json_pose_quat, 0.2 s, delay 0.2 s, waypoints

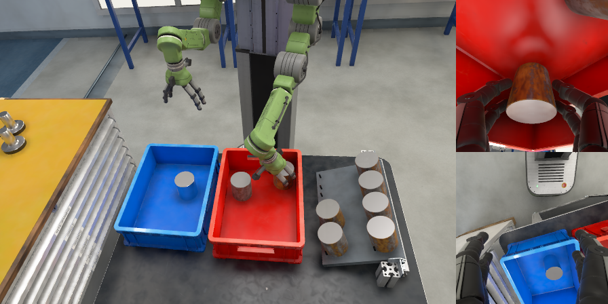R 343 -180 1008, 0 0 -100, 0 100 0, 126, tips 18 -74 147, 18 74 147, -18 74 147, -18 -74 147. L 423 231 820, -33 18 -93, -47 -88 0, 59, tips 18 37 147, 18 -38 146, -18 -42 147, -18 42 147. Base. Camera 1190 454 1798, -60 -34 -73, -40 91 -10
{"right": {"position": [0.343, -0.180, 1.008], "rotation": [0.000, 0.000, -1.000, 0.000], "gripper": 0.126, "thumb": [0.018, -0.074, 0.147], "index": [0.018, 0.074, 0.147], "middle": [-0.018, 0.074, 0.147], "ring": [-0.018, -0.074, 0.147]}, "left": {"position": [0.423, 0.231, 0.820], "rotation": [0.046, -0.952, 0.241, 0.186], "gripper": 0.059, "thumb": [0.018, 0.037, 0.147], "index": [0.018, -0.038, 0.146], "middle": [-0.018, -0.042, 0.147], "ring": [-0.018, 0.042, 0.147]}, "base": [0.000, 0.000, 0.000]}

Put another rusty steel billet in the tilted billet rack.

{"right": {"position": [0.344, -0.180, 1.007]}, "left": {"position": [0.437, 0.225, 0.821], "rotation": [0.048, -0.953, 0.238, 0.182], "thumb": [0.018, 0.038, 0.147], "index": [0.018, -0.037, 0.146], "middle": [-0.018, -0.001, 0.135], "ring": [-0.018, 0.000, 0.135]}, "base": [0.000, 0.000, -0.001]}
